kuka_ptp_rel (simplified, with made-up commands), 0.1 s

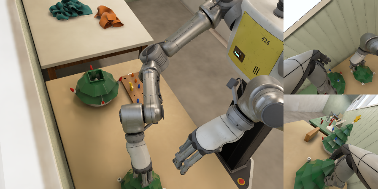R joints 61 9 -52 76 65 -64 -19, 652 178 153, 3 3 -100, 13 99 4, 49, tips 13 19 134, 26 85 135, 7 83 135, -11 44 64. L joints 77 87 -52 113 -98 78 -133, 564 302 441, 0 0 -100, -100 0 0, 104, tips 9 10 133, 25 -112 135, 6 -113 135, -11 -113 131. Torso joints 801. Base. Camera 875 543 1059, -31 -59 -75, -91 41 6

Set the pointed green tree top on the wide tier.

R: PTP_REL {A1 -0.44, A2 2.38, A3 0.99, A4 3.42, A5 0.32, A6 -1.52, A7 1.26}
R: GRIP(34.6)
